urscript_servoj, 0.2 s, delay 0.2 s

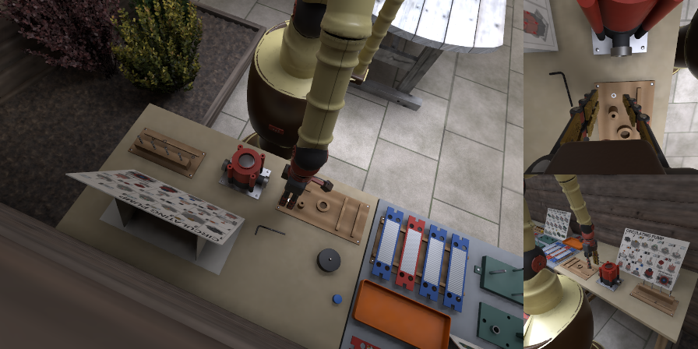R joints -19 9 45 104 0 22 109, 449 144 864, 1 0 -100, -100 0 -1, 50. Torso joints 260. Base. Camera 827 124 1756, -41 -9 -91, -39 92 8
servoj([-0.3307, 0.1540, 0.7897, 1.8069, -0.0051, 0.3781, 1.9015])
rq_move(158)
set_torso([0.260])
set_base([0.000, 0.000, 0.0000])

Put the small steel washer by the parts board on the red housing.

servoj([-0.3234, 0.1738, 0.7881, 1.7863, -0.0037, 0.3805, 1.8925])
set_base([0.000, 0.000, -0.0001])
